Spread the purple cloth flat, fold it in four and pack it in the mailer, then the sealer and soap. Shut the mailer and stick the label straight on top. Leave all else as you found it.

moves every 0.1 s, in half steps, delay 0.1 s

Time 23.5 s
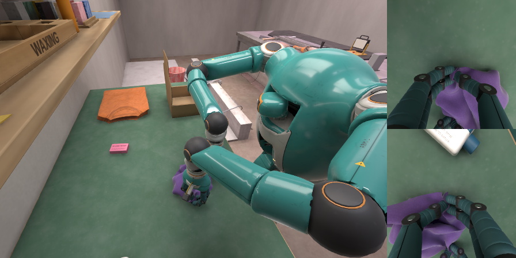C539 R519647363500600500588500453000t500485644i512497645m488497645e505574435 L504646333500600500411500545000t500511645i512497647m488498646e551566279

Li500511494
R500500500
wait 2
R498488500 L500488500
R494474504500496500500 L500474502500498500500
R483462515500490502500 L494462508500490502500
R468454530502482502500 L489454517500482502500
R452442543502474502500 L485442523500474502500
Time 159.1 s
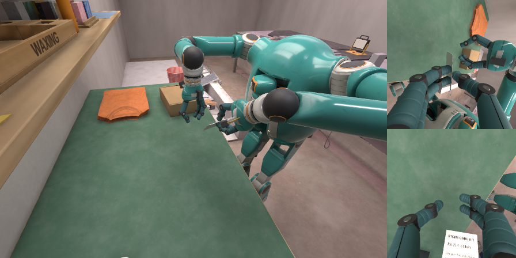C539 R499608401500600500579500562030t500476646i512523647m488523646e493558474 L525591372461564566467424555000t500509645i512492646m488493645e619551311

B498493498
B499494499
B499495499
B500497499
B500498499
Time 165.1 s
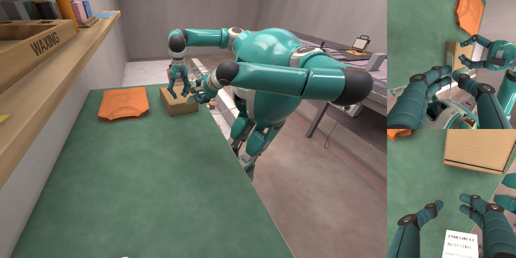C539 R483607451500600500583500556030t500476646i512523647m488523646e482558524 L506591420466564568471424558000t500509645i512492646m488493645e596551352

B499495499
B500496499
hold
hold
B499499500
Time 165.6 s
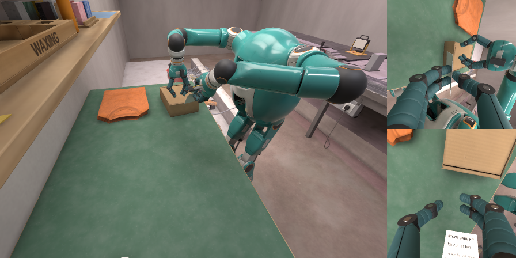C539 R482608453500600500583500556030t500476646i512523647m488523646e482558527 L505591422466565569471424558000t500509645i512492646m488493645e595551355

B499497500
B499496499
B499494498
B499493498
B499492498
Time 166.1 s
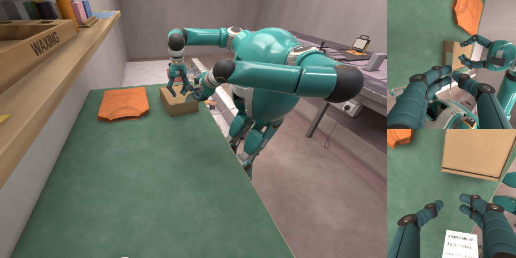C539 R482607456500600500583500555030t500476646i512523647m488523646e481558529 L505591424466564569472424558000t500509645i512492646m488493645e594551356

B498491498
B498491498
B498490498
B498490498
B498490498
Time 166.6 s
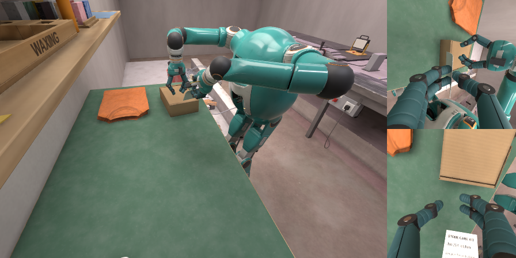C539 R480607462500600500584500555030t500476646i512523647m488523646e480558534 L503591430467564569472424558000t500509645i512492646m488493645e592551361

B498491497
B499492497
B499492498
B499493499
B499494499
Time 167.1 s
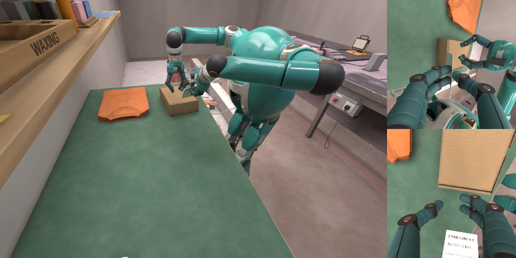C539 R478607467500600500584500554030t500476646i512523647m488523646e479558540 L501591436468564569473424558000t500509645i512492646m488493645e589551366

B499496499
B499497499
hold
hold
B500498500
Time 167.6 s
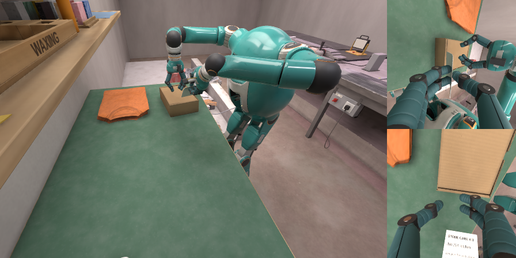C539 R478607469500600500584500554030t500476646i512523647m488523646e479558543 L501591438468564569473424558000t500509645i512492646m488493645e588551368

B499496499
B499495499
B499494498
B499492498
B498491498
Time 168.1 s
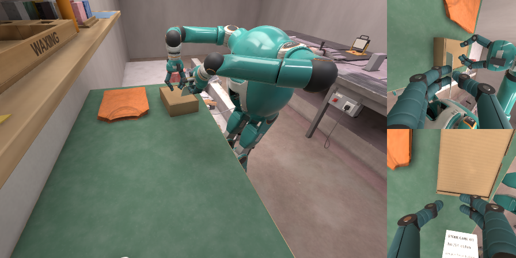C539 R477607472500600500585500553030t500476646i512523647m488523646e479558545 L500591440468564569473424559000t500509645i512492646m488493645e587551370

B498491498
B498491498
B498490498
B498490497
B498490497
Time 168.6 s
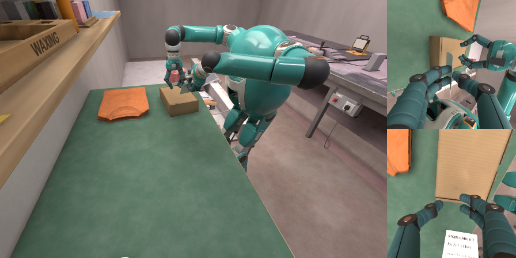C539 R476607478500600500585500553030t500476646i512523647m488523646e478558551 L498591446469564570473424559000t500509645i512492646m488493645e585551375

B499491498
B499492498
B499493498
B499494499
B499495499
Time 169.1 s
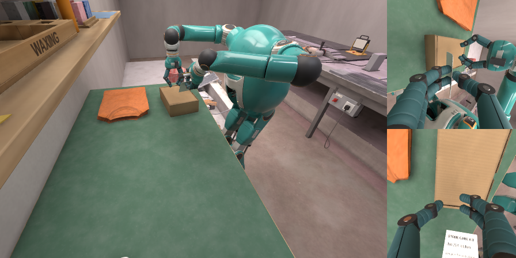C539 R474608484500600500585500552030t500476646i512523647m488523646e477558557 L496591452469564570474424559000t500509645i512492646m488493645e583551380

hold
B499499499
hold
B500498500
B500496500
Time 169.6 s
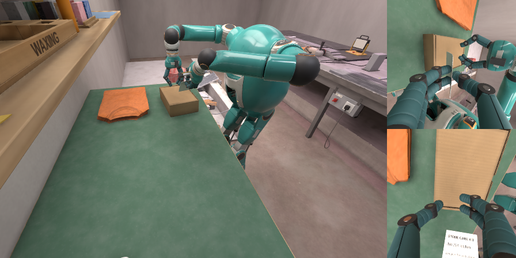C539 R474607485500600500586500552030t500476646i512523647m488523646e477558559 L496591453469564570474424559000t500509645i512492646m488493645e582551382

B499495499
B499494498
B498492498
B498491498
B498491498
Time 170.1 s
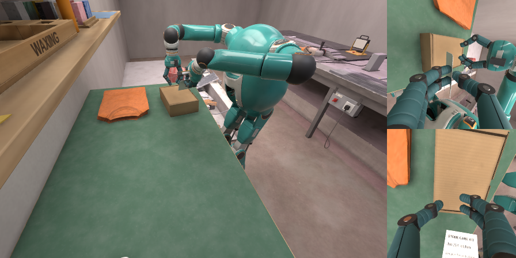C539 R473607489500600500586500551030t500476646i512523647m488523646e476558562 L495591457470564570474423559000t500509645i512492646m488493645e581551385

B498491498
B498490498
B499490497
B499491497
B498492498
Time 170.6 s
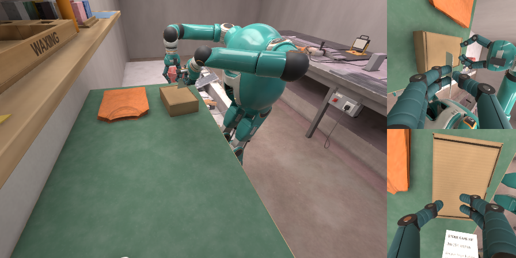C539 R472607496500600500586500551030t500476646i512523647m488523646e476558569 L493591463470564570475424559000t500509645i512492646m488493645e578551390

B498492499
B499493499
B499495498
B499497499
hold
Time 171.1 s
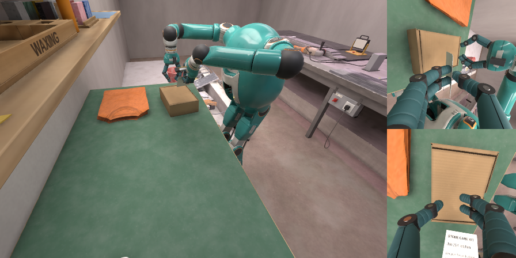C539 R471608500500600500587500550030t500476646i512523647m488523646e475558573 L492591468471565571475424560000t500509645i512492646m488493645e577551394

hold
hold
hold
hold
hold
hold
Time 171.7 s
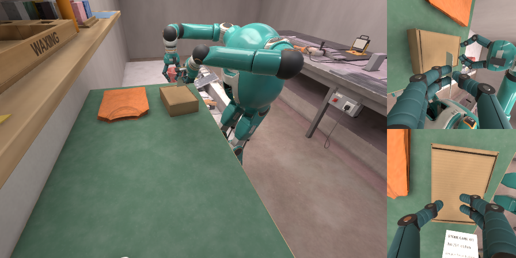C539 R471607500500600500587500550030t500476646i512523647m488523646e475558573 L492591467471564571475424560000t500509645i512492646m488493645e577551394

R503500526500510500500 L491510521502498502500
R507502550500518500500 L480520545504496502500
R507504558500520500500 L472530570504494504500
R507502550500518500500 L464532580504492504500
R504500530 L466536578506492504500
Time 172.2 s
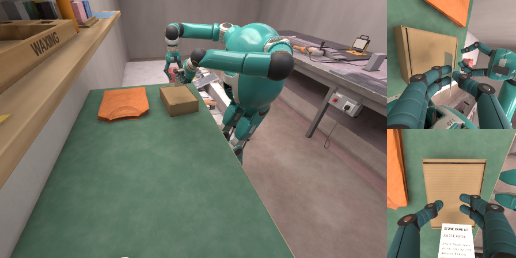C539 R472608510500600500592500539030t500476646i512523647m488523646e475558582 L487596479467562571475422557000t500509645i512492646m488493645e571553396

L470538572506492504500
L475538559e451506525
L480536545502498502500e459504522
L486536531
L493536518
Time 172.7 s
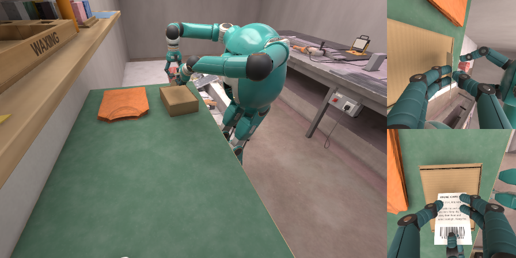C539 R473608512500600500593500537030t500476646i512523647m488523646e475558586 L480606496463559572474419552000t500509645i512492646m488493645e557557403

L498534506
L502532496
L503528490
L505528486
L507524484
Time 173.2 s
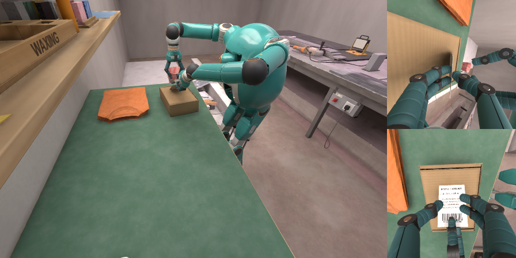C539 R473608512500600500593500537030t500476646i512523647m488523646e475558586 L480615496463558572474419552000t500509645i512492646m488493645e555561404

L507522486
L504512492
hold
hold
hold
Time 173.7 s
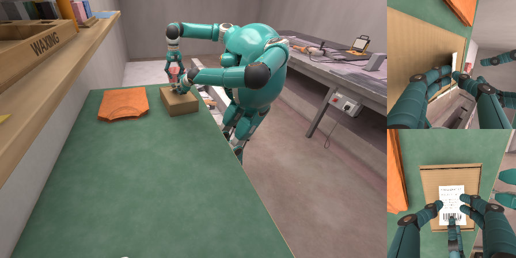C539 R473608512500600500593500537030t500476646i512523647m488523646e475558586 L481618493463558572474419552000t500509645i512492646m488493645e557565403

R502522498 L502506498
R502544496 L502510496
R500556496 L500512494
R498554496 L500508496
R500550498 L502510496
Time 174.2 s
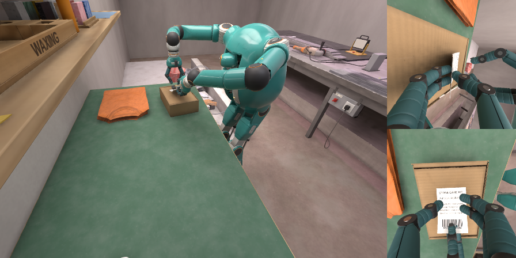C539 R473617511500600500593500537030t500476646i512523647m488523646e475562585 L481620492463558572474419552000t500509645i512492646m488493645e557566403

R500538498 L502510496
R500528498
R500520498
R500518500
R500518500
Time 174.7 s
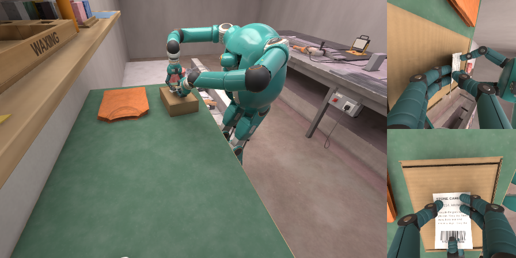C539 R473626511500600500593500537030t500476646i512523647m488523646e475567585 L482622492463558572474419552000t500509645i512492646m488493645e558567402

hold
R502508500
hold
R502508500500500498500
hold
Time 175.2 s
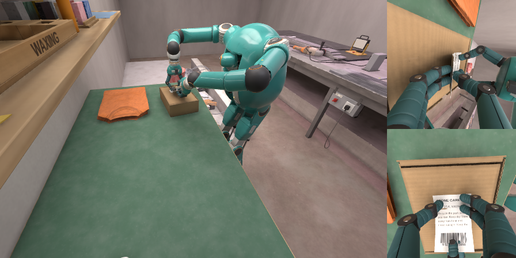C539 R472627511499600500593501537030t500476645i512523647m488523646e475568585 L482622492463558572474419552000t500509645i512492646m488493645e558567402

hold
Lt500505500i500495500m500493501
Lt500508500i500493500m500490501
Lm500490501
Lt500503500m500492501
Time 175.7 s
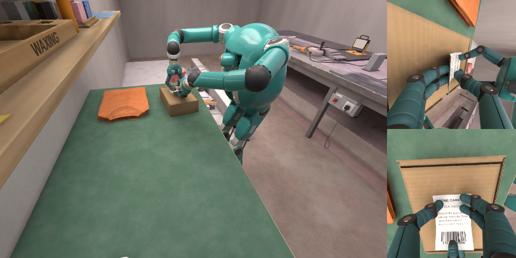C539 R472627511499600500593501537030t500476645i512523647m488523646e475568585 L482622492463558572474419552011t500515645i512487647m488487646e558567402

L500500496
Ri500499500 L505498486m500496501
L510496471m500501501
L514494461m500503500
Ri500501500 L516496463m500504500
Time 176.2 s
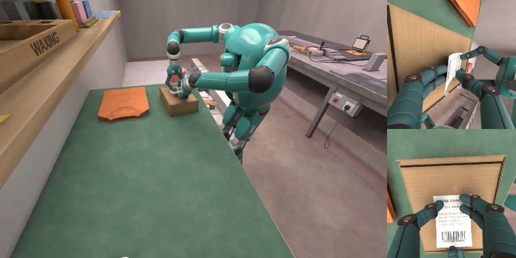C539 R473627511499600500593501537029t500477645i512523647m488523646e475568585 L483621488463558572474419552016t500516645i512485647m488481647e560568401

Rt500498501 L514492467
L512484465
L516468457
L521450447
Ri500499500 L523440443
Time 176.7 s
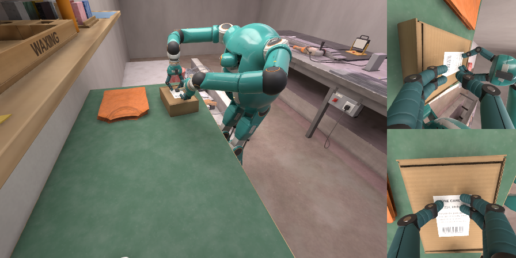C539 R473627511499600499593501537029t500477645i512524647m488523646e475568585 L487616477463558572474419552015t500516645i512485647m488485647e570566396

L523436441
Rt500498501 L523434439
Rt500497501 L523436441e550462491
L519446451
R500508502 L514460465
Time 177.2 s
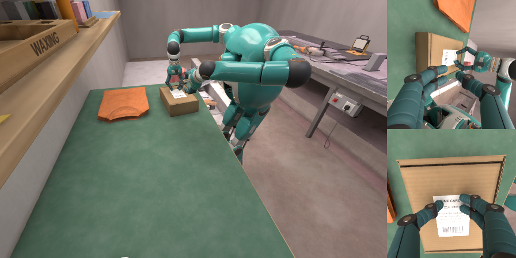C539 R473627511499600499593501537029t500476645i512523647m488523646e475568585 L494598460462559572474419552014t500516645i512485647m488485647e584557392

L507482482
L502494494
hold
L498500500
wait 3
L496502498
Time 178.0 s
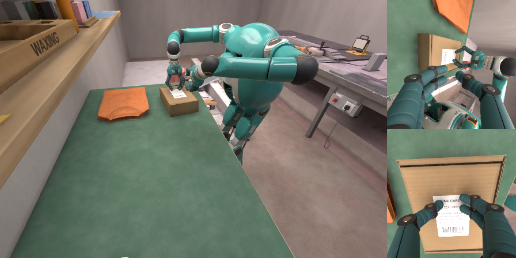C539 R473627511499600499593501537029t500476645i512523647m488523646e475568585 L495594457463558572474419552014t500516645i512485647m488485647e588555391

Rt500497502
hold
L500500500
Rt500496501
R502508498 Lt500509500i500491500m500492499
R505506488 Lt500517500i500483500m500483499
R509506477 Lt500521500i500478500m500478500
